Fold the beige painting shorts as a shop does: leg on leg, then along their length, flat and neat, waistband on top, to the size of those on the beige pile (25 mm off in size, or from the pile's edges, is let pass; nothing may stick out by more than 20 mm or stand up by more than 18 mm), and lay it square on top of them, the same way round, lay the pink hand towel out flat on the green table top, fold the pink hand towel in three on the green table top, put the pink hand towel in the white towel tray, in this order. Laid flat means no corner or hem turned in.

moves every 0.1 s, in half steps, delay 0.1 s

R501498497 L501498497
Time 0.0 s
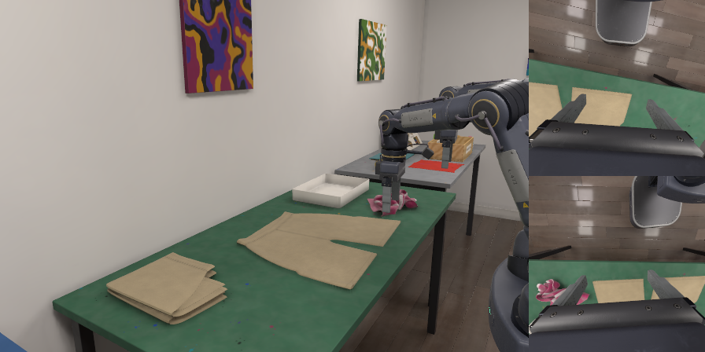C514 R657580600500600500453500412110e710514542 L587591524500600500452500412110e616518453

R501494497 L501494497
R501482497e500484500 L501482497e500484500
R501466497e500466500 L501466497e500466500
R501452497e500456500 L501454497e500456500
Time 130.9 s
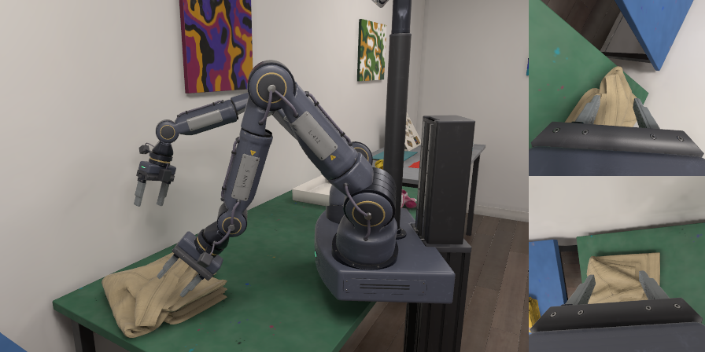C514 R409596549471595488552526581080e499520576 L440623475433574506426433506060e503505464

L500516500499500503490
L498526501501500506500
L496534502499500509481
L492542501500500511500
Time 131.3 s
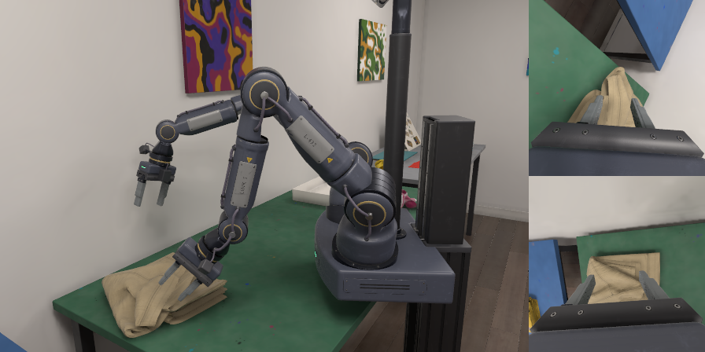C514 R409596549471595488552526581080e499520576 L440627475431572506428431506043e500508464

L488546503501500513500
L487546501502500514500e451564497
L486546502502500514500e453568496
L484540503502500514500e461564499
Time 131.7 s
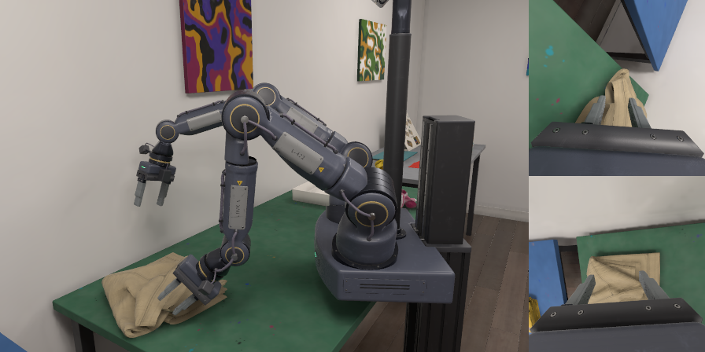C514 R409596549471595488552526581080e499520576 L437638475424565506435424505041e490520465

L484534503501500513500
L486526502500500511500
L490516502501500506500
hold
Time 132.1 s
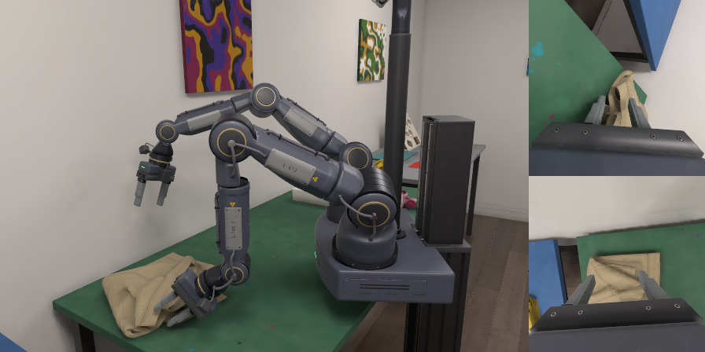C514 R409596549471595488552526581080e499520576 L433645475419559506442419505041e483531465

L500500500501500502500
hold
hold
hold
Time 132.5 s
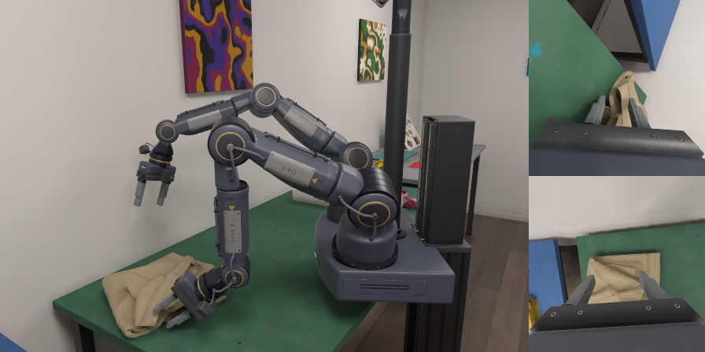C514 R409596549471595488552526581080e499520576 L432645475419558507442418505041e482533465

hold
L501492502
L500486500
L500484500
L500486500
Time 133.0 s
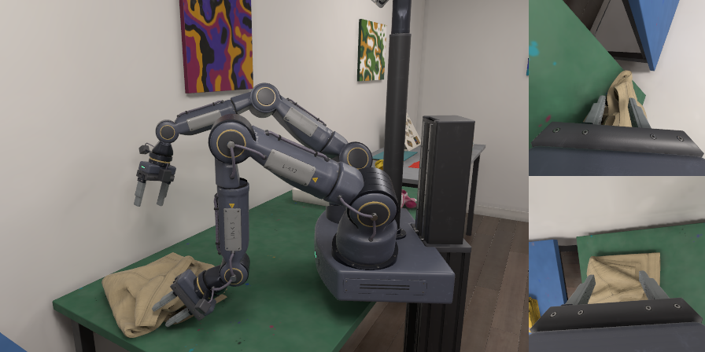C514 R409596549471595488552526581080e499520576 L432644475419558507442418505041e483532465

L496490502
L492494501
L489496500
L489496500
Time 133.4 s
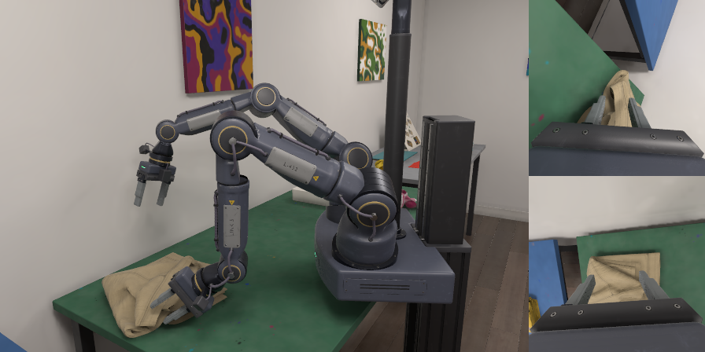C514 R409596549471595488552526581080e499520576 L431642475419558507442418505041e483530465

L490498502
L488500503
L488502503
L489502500
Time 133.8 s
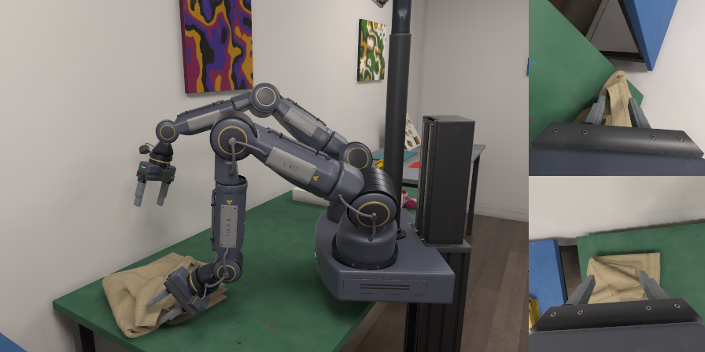C514 R409596549471595488552526581080e499520576 L428642476419558507442418505041e483530466

L489502500
L490502502
L490502502
L490500502
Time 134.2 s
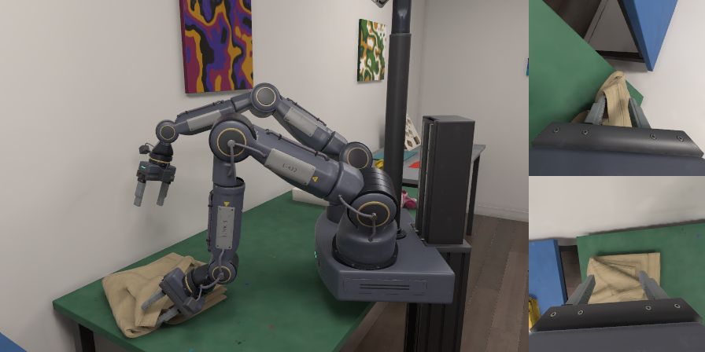C514 R409596549471595488552526581080e499520576 L425643476419558507442418505041e483531466

L494500501
hold
hold
hold
L498500501499500503500
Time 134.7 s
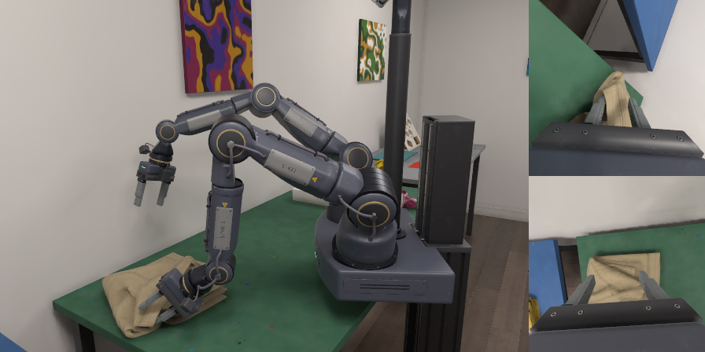C514 R409596549471595488552526581080e499520576 L424644476419558507442418505041e482532466

L492502501
L490504502
L492504501500498500492
L498504501
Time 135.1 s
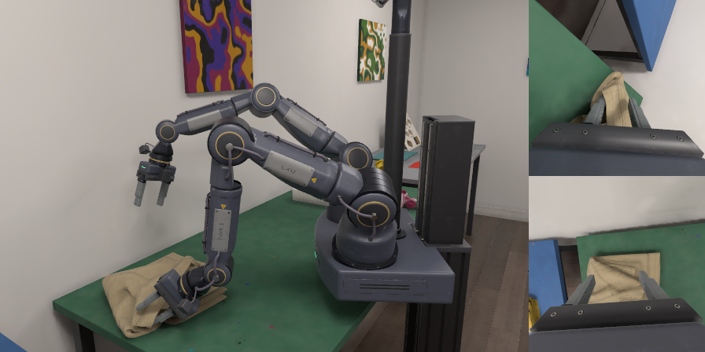C514 R409596549471595488552526581080e499520576 L422644476418557506443418505041e482533467

L503504501500500500485
L504504500
L504502500500500500493
L504502500
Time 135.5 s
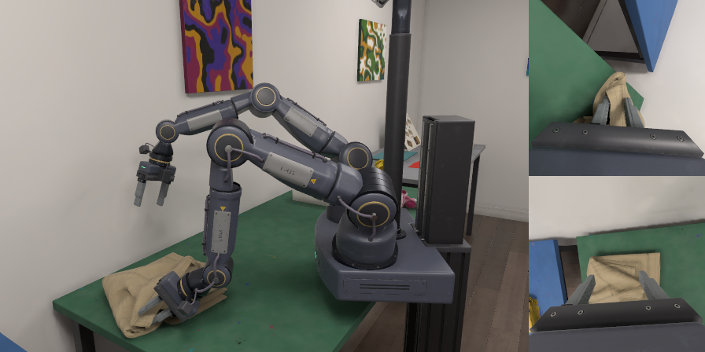C514 R409596549471595488552526581080e499520576 L422646476418557506443418505020e481535467

L506502499501500502490
L506504499501500502490
L506504499500500500497
L504504500
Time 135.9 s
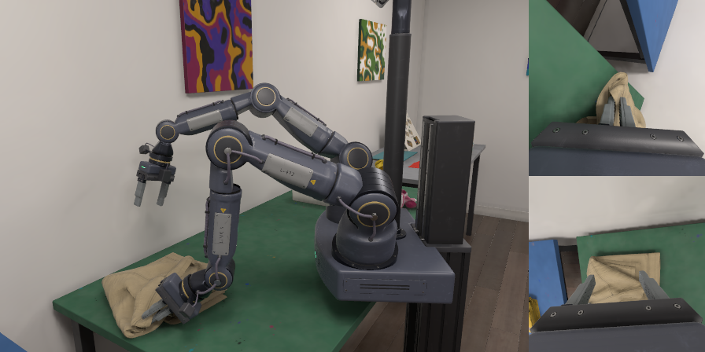C514 R409596549471595488552526581080e499520576 L423646476418557506444418504009e481536467

L504504500
hold
hold
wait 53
L504492500
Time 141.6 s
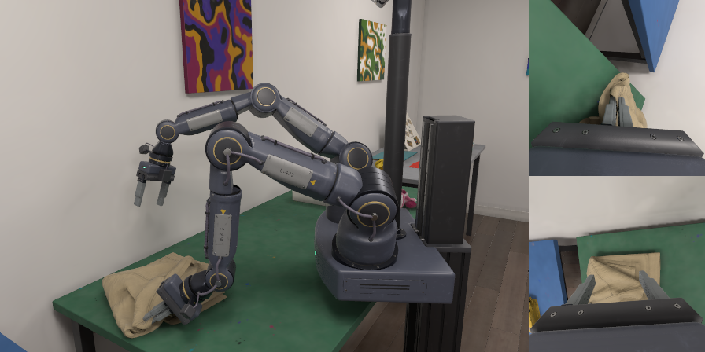C514 R409596549471595488552526581080e499520576 L423647476418557506443418504004e481536467

L505484502
L509476505499498498500
L509468507499496498500
L510460509500494500500e518466506
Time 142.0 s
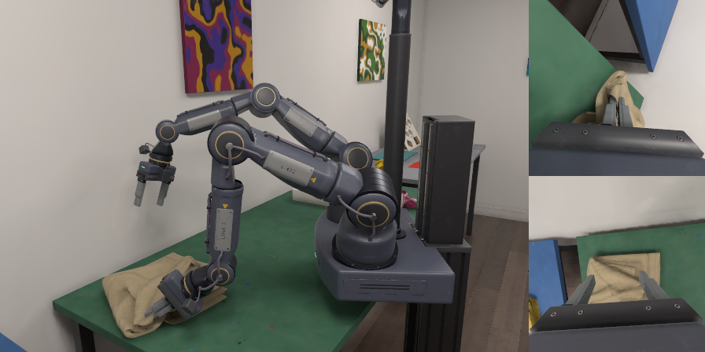C514 R409596549471595488552526581080e499520576 L424644477418558505442418504003e482533468

L512458508500494500500
L512456512501494497500
L512456512501494497500
L512456512501494497500
